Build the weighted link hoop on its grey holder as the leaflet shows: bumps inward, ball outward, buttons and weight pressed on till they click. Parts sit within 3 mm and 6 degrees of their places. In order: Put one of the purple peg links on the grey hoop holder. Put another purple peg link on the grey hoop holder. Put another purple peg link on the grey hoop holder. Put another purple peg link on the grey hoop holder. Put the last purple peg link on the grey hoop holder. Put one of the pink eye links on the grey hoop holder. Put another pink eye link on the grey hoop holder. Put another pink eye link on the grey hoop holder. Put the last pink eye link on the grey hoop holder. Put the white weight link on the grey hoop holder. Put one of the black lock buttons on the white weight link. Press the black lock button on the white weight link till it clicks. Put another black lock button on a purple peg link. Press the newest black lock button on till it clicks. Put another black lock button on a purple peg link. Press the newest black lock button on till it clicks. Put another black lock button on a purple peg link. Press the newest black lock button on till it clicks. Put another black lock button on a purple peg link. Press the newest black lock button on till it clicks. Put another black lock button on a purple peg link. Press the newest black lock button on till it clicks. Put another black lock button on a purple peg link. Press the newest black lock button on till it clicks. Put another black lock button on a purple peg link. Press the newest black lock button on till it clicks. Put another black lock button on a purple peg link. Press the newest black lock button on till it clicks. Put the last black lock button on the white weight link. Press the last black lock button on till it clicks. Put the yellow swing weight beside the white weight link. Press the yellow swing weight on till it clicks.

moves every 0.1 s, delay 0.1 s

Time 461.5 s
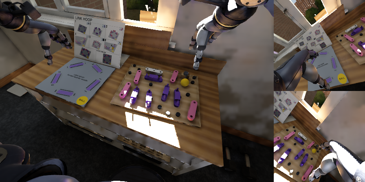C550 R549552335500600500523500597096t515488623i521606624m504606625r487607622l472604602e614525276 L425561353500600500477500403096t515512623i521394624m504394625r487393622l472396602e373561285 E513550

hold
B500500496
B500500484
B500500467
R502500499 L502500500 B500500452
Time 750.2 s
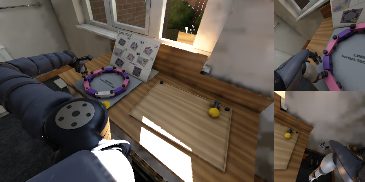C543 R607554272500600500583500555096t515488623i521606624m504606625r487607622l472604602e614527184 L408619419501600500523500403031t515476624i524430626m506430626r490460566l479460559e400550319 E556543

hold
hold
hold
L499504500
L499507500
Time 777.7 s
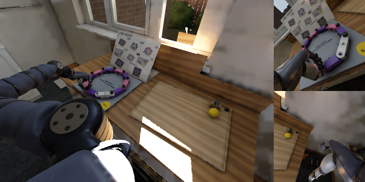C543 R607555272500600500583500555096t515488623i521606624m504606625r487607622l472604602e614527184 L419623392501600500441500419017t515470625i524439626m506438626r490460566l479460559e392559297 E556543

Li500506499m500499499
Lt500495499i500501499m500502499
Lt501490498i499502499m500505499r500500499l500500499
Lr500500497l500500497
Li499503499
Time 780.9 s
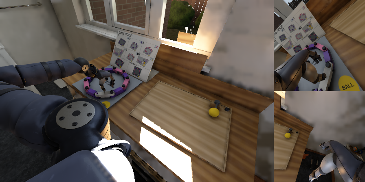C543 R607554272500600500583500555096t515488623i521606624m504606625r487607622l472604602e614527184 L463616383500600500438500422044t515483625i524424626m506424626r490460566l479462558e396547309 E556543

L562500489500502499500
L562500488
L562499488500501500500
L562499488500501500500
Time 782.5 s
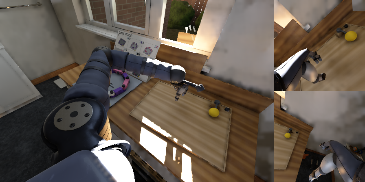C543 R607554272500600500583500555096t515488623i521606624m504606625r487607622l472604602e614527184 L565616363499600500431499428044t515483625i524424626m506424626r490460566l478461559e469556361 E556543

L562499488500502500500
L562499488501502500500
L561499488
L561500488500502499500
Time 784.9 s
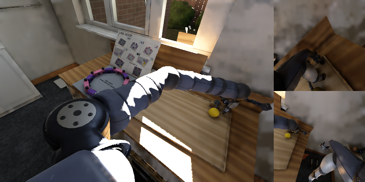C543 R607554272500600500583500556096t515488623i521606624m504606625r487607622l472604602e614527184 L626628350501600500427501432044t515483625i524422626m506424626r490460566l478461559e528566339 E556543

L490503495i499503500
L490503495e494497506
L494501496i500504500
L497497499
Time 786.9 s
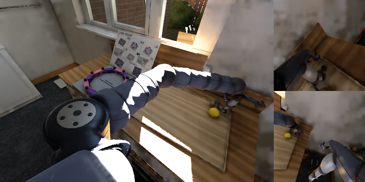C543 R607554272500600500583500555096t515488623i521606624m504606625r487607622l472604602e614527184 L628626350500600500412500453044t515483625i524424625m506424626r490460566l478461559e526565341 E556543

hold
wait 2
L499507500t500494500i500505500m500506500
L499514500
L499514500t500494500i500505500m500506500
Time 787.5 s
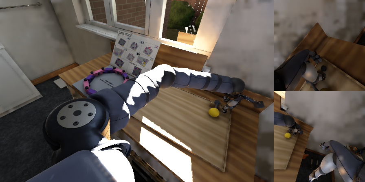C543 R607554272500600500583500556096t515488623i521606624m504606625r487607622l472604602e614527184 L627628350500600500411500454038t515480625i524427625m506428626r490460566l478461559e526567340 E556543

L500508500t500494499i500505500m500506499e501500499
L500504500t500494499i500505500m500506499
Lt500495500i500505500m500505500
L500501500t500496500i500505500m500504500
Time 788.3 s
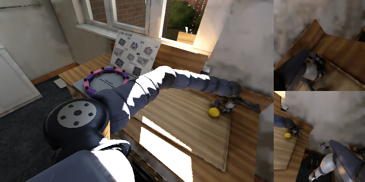C543 R607554272500600500583500555096t515488623i521606624m504606625r487607622l472604602e614527184 L627631350500600500411500454017t515471625i524439626m506440626r490460566l478461559e527567340 E556543

Lt500493498i499502499m500501499r500500499
Lt501488497i499504498m500503498r500500497l501500498
L500501500t501487496i499506498m499505497
L500497500r500500497l501500497
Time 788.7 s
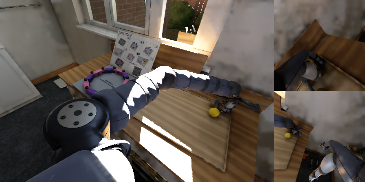C543 R607554272500600500583500556096t515488623i521606624m504606625r487607622l472604602e614527184 L627631350500600500411500454016t515470625i524439626m506440625r490460565l479461559e527567340 E556543

L500492500t501488497i499507498m500506498r500500497
L500483500r500500497l500500498
L500479500r500500497l500500498
L500485500
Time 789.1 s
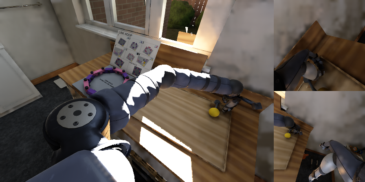C543 R607554272500600500583500556096t515488623i521606624m504606625r487607622l472604602e613527184 L627628350500600500411500454014t515469624i524440625m506441625r490460561l479461556e526565341 E556543

L500494500r500499497l500499498
hold
hold
Lr499499499l500499498
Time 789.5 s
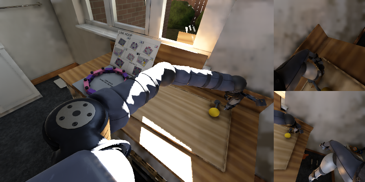C543 R607554272500600500583500556096t515488623i521606624m504606625r487607622l472604602e613527184 L627624350500600500411500454014t515469625i524440625m506441625r490459557l479460553e526563341 E556543

hold
hold
L496489500r500499499l500499499
L489478502
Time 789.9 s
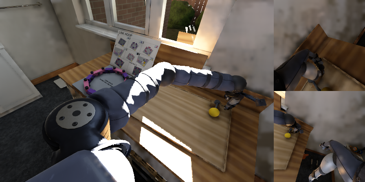C543 R607554272500600500583500555096t515488623i521606624m504606625r487607622l472604602e614527184 L627624350500600500411500454014t515469625i524440625m506441625r490458557l478459551e526563341 E556543

L469477506
L448484508e450488533
L436492510e440489533
L433497510
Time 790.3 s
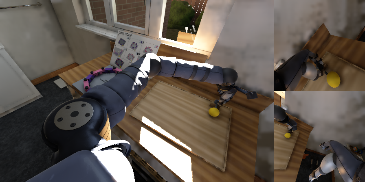C543 R607554272500600500583500556096t515488623i521606624m504606625r487607622l472604602e613527184 L612615353501600501411501453014t515469625i524440625m506441625r490458556l478458551e513558351 E556543

L434500509
L434501509
L434500510
L433500510
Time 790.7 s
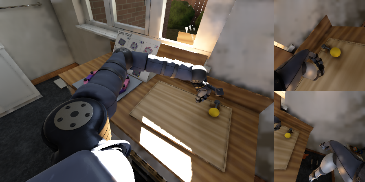C543 R607554272500600500583500556096t515488623i521606624m504606625r487607622l472604602e614527184 L584615357501600501412501453014t515469625i524440625m506441625r490458556l478458551e486557360 E556543

L433500510499501501500e435495498
L434500510e434492493
L434500510
L434500509
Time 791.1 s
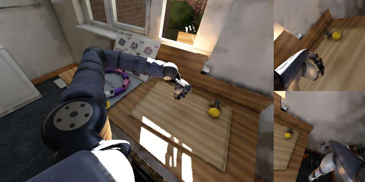C543 R607554272500600500583500556096t515488623i521606624m504606625r487607622l472604602e614526184 L556615361501600500411501454014t515469625i524440625m506441625r490458556l478458551e458555360 E556543

L433500510
L433500510
L434500510
L435500509
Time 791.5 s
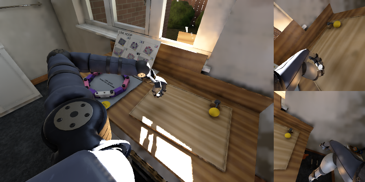C543 R607554272500600500583500556096t515488623i521606624m504606625r487607622l472604602e614526184 L528614366501600500411500454014t515469625i524440625m506441625r490458556l478458551e430554349 E556543

L435499510t502488497r500499500
L435499510
L434500510
L434500510e469496453
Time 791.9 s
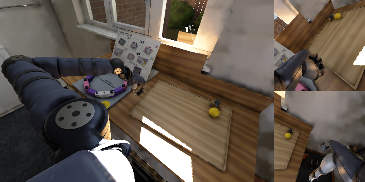C543 R607554272500600500583500556096t515488623i521606624m504606625r487607622l472604602e614527184 L500614370500600500411500454014t516469625i524440625m506441625r490457556l478458551e408551330 E556543

L434500510500501501500e475501456
L435499510e481504459
L435500510e484509463
L435500510
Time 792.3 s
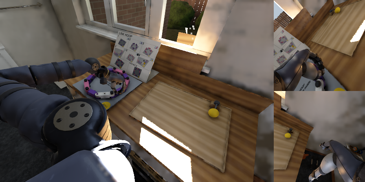C543 R607555272500600500583500555096t515488623i521606624m504606625r487607622l472604602e614527184 L468615375500600500411500454014t516469625i524440625m506441625r490457556l478458551e395553307 E556543

L435499510
L437499509
L451500507
L468500505
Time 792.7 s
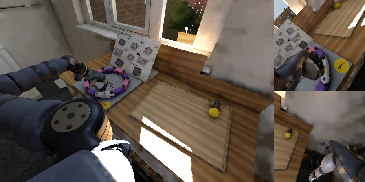C543 R607555272500600500583500556096t515488623i521606624m504606625r487607622l472604602e614527184 L445615379500600500411500455014t516469625i524440625m506441625r490457556l478458551e393556299 E556543

L484500503
hold
hold
hold
hold
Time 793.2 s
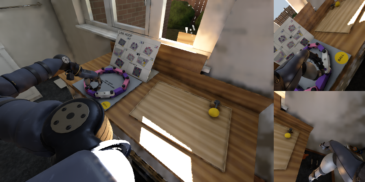C543 R607555272500600500583500555096t515488623i521606624m504606625r487607622l472604602e614527184 L439615380500600500411500455014t516469625i524440625m506441625r490457556l478458551e392557297 E556543

hold
hold
L500507501
L499513501t500488497
L499514501
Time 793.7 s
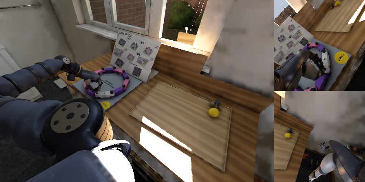C543 R607555272500600500583500555096t515488623i521606624m504606625r487607622l472604602e614527184 L439617380500600500411500455014t516469625i524440625m506441625r490457556l478458551e392557297 E556543

L500510500
L500507500
L500505500
L500504500
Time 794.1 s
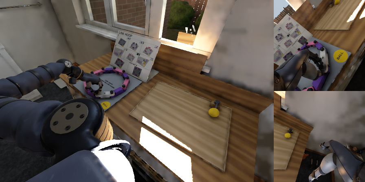C543 R607555272500600500583500556096t515488623i521606624m504606625r487607622l472604602e614527184 L438621380500600500411500455014t516469625i524440625m506441625r490457556l478458551e393559298 E556543

L500505500
L500505500
L500503500
hold
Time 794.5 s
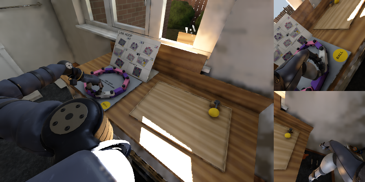C543 R607555272500600500583500556096t515488623i521606624m504606625r487607622l472604602e614527184 L439623380500600500411500455014t516469625i524440625m506441625r490457556l478458551e393560298 E556543

hold
hold
Lt500494498i499503499m500502499
L500499499t500501500i500501500m500501500
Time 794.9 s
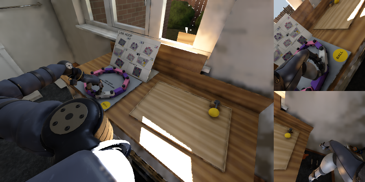C543 R607555272500600500583500556096t515488623i521606624m504606625r487607622l472604602e614527184 L439623380500600500411500455014t515469625i524440625m506441625r490457556l478458551e393560298 E556543

L500498499t500501500i500498500m500499500
L499497500t500502500i500497500m500497500
L500493500t500503500i500496500m500496500
L500490500t500507500i500492500m500491500r500501502l500501501
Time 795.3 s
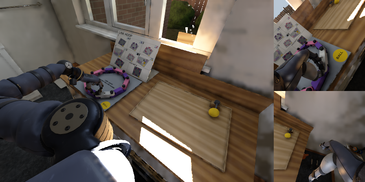C543 R607555272500600500583500555096t515488623i521606624m504606625r487607622l472604602e614527184 L438622380500600500411500455019t515472625i524437626m506438625r490457556l478458551e393559298 E556543

L500490500t500505500r500500504l501503503
L502491501500500499500t500502500r500501504l500501504
L510495505l501502504
L517499509r500503504l501501505
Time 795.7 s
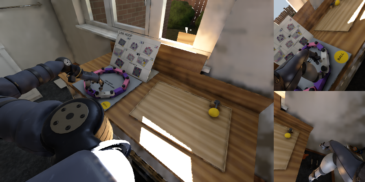C543 R607555272500600500583500555096t515488623i521606624m504606625r487607622l472604602e614527184 L439618380500600500411500455032t515477625i524430626m506430625r490458560l478460554e392558298 E556543

L514503507r500502504
L506504503r500501504l500499503
L500504500l500500502
L499503499r500500502l500500501
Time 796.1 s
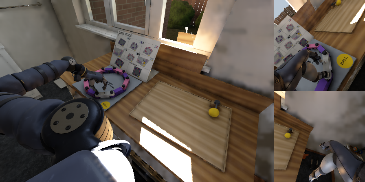C543 R607555272500600500583500556096t515488623i521606624m504606625r487607622l472604602e614527184 L444619383500600500411500455032t515477625i524430626m506430625r490460565l479461559e393558302 E556543

hold
L500502500
Lt500500499
hold
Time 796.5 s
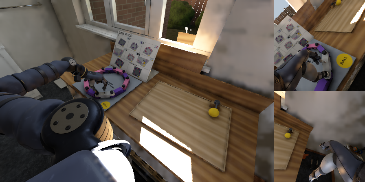C543 R607555272500600500583500556096t515488623i521606624m504606625r487607622l472604602e614527184 L443619383500600500411500455032t515477625i524430626m506430625r490460566l479461560e393558302 E556543

hold
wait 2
L500504500
L500506500t500499501
L500508500
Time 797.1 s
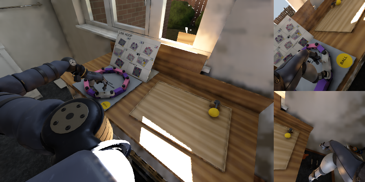C543 R607555272500600500583500555096t515488623i521606624m504606625r487607622l472604602e614527184 L443620383500600500411500455032t515477624i524430626m506430625r490460566l479461560e393558302 E556543

L500509500
hold
L499509501
L499505501
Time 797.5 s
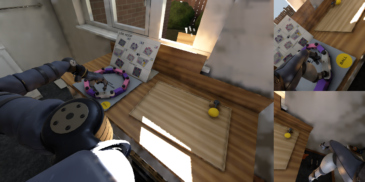C543 R607555272500600500583500556096t515488623i521606624m504606625r487607622l472604602e614527185 L443620383500600500411500455032t514476624i524430626m506430625r490460566l479461560e393558303 E556543

L499502501
hold
L500502500
hold
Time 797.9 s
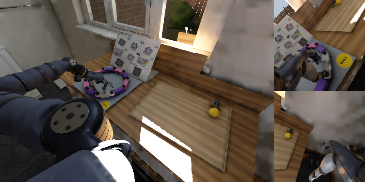C543 R607555272500600500583500555096t515488623i521606624m504606625r487607622l472604602e614527184 L443619383500600500411500455031t516476625i524430626m506430625r490460566l479461560e394558302 E556543

hold
L500502500
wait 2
L500498500
L498495499
